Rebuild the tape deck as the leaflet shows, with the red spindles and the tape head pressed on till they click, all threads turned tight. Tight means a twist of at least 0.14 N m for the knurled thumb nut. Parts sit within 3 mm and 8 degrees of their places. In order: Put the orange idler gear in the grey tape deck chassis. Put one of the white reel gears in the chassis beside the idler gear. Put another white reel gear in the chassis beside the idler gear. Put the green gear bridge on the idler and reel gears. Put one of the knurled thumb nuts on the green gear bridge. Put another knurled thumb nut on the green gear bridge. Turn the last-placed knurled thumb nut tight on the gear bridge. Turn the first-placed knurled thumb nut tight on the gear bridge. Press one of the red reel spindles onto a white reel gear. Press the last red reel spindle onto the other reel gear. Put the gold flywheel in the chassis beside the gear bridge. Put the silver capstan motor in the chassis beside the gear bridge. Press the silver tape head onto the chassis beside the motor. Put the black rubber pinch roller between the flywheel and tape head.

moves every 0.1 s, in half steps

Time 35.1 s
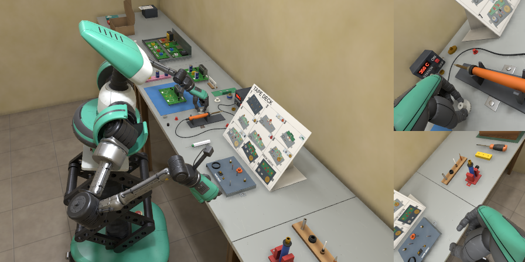C537 R520723473519561577565551444015t515526624i515568625m507544574r490541566l478539559e420723443 L515767660507600499401507511004t515468625i516441626m506457574r490460566l478461560e411699691

L500486502t501494498i501507497m500500498r500500498l501500498
L500476500t501491497i501508496m500500497r500500497l501500497
L500464500t501489497i502509497r500500497
L500448500t501488497i502510497m500500497r500500497l501500497
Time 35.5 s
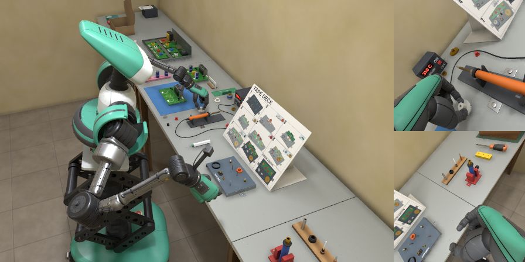C537 R520723474519561577565551444015t515526624i515568625m507544574r490541566l478539559e420723443 L515763660507600500401507511002t515467624i516443625m506456572r490460564l479461557e410698691

L500436500m500500497r500500497
L502422500m500500497r500500497l501500498
L502410502m500500497r500500497l500500498
L502408502
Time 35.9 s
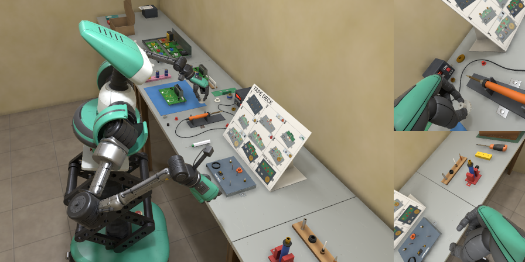C537 R520723474519561577565551444015t515526624i515568625m507544574r490541566l478539559e420723443 L515747660507600500401507511001t515466624i517442625m506456568r490460560l479461555e408695691

L500416500m500500497r500499497l500500498
L500448500
L500480500m500500497l500499498
hold
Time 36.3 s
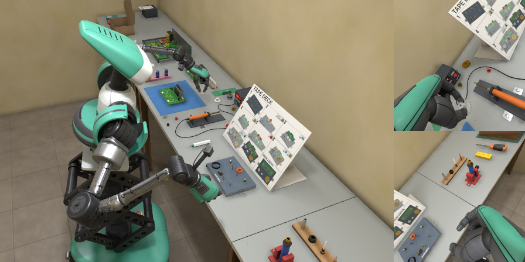C537 R520723473519561577565551444015t515526624i515568625m507544574r490541566l478539559e420723443 L515736660507600500401507512001t515466624i517442625m506456565r490459558l479460552e407694691

Lm500499498r499499499
L500498498
L501492488m500499499r500499499l500499499
L501488472
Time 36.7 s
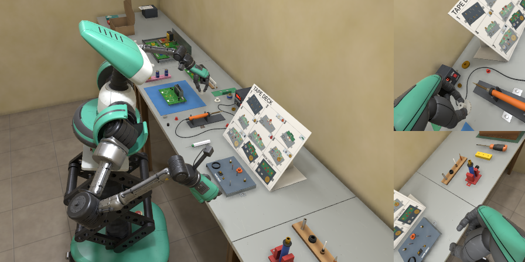C537 R520723474519561577565551444015t515526624i515568625m507544574r490541566l478539559e420723443 L515735659507600500401507512002t515466624i517442625m506455563r490458557l478459551e408694691

L501494444
L501504424t502489496r499498499l500499500
L501512420
L500512432
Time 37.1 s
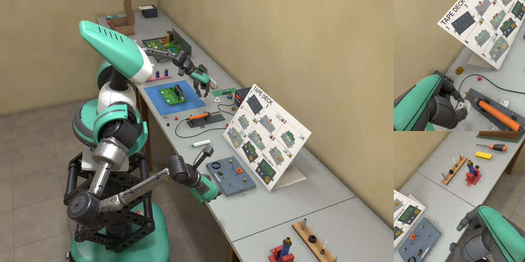C537 R520723473519561577565551444015t515526624i515568625m507544574r490541566l478539559e420723443 L515736644507600500401507511002t515466624i517442625m506455563r490457556l478458551e414698691

L498506458
hold
hold
hold
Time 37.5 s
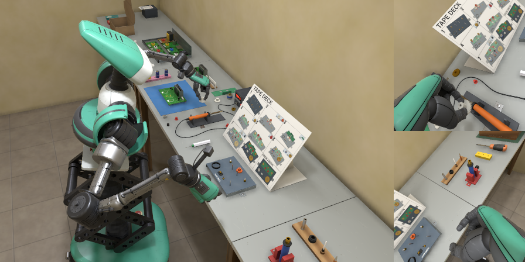C537 R520723474519561577565551444015t515526624i515568625m507544574r490541566l478539559e420723443 L515737641507600500401507511002t515466624i517442625m506455563r489457556l478458551e417700692

B500501497
B500505486
B500511471
B499517456
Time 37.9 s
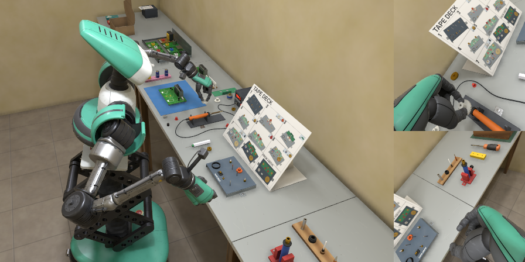C537 R517723471521561577563551442015t515526624i515568625m507544574r490541566l478539559e415723445 L518737638507600500401507515002t515466624i517442625m506455563r489457556l478458551e422700693

Lt503490497i501511496 B499522444
B500526434
B500528427
B500529424
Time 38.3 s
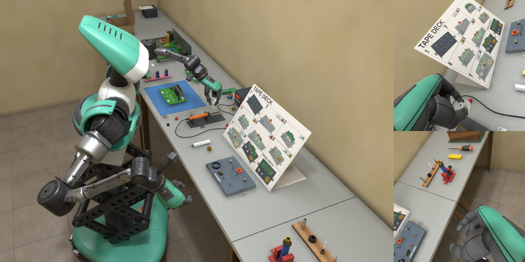C537 R494723463537561570550551430015t515526624i515568625m507544574r490541566l478539559e392723456 L530737627506600498407507535002t517466624i516443625m506455563r489457556l478458551e444700699

B500529424
B501528427
B500525434
B500521444
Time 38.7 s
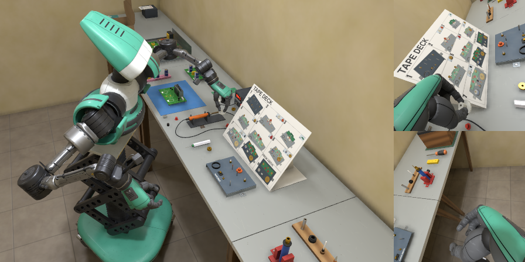C537 R472723460550561562535551421015t515526624i515568625m507544574r490541566l478539559e370723474 L539737613506600497416507553002t517466624i516443625m506455563r489457556l478458551e470700701

Lt500490497 B499516456
B500511471
B500505487
L500500498
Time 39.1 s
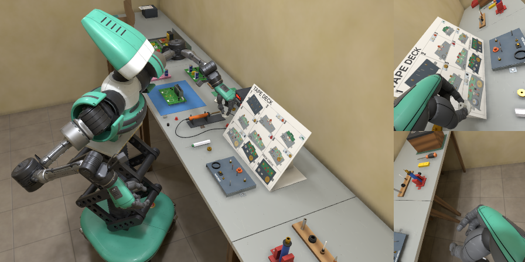C537 R463723460555561558529551419015t515526624i515568625m507544574r490541566l478539559e361723483 L542737608506600496420507559002t516466624i516443625m506455563r489457556l478458551e482700700

L502500498498500500500
hold
hold
hold
